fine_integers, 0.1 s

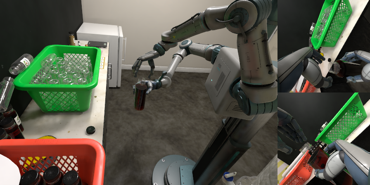R 490 -12 154, 17 99 0, 99 -17 0, 56, tips 16 11 123, 20 82 123, 3 82 123, -13 81 120, -28 77 107. L 492 -2 258, -4 41 -91, -99 -13 -2, 59, tips 15 -11 122, 21 -85 123, 4 -84 123, -13 -85 120, -27 -86 105. Camera 457 678 635, 5 -81 -58, -98 -15 12
48976,-1150,15379,-13335,-11230,-13338,5567,1576,1107,12312,2005,8194,12291,313,8154,12333,-1322,8101,11961,-2815,7695,10693,49180,-169,25822,-21165,18579,4362,5875,1468,-1093,12225,2113,-8502,12334,377,-8436,12315,-1253,-8476,11990,-2734,-8637,10512

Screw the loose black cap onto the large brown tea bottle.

48952,-1063,15481,-13337,-11235,-13340,4099,1855,5447,10761,2010,5631,11916,482,6312,11916,-1249,7397,11914,-2696,7601,10718,50307,3276,25175,-21222,19098,2976,5939,1480,-1041,12224,2119,-8513,12338,381,-8481,12317,-1250,-8518,11989,-2731,-8687,10534
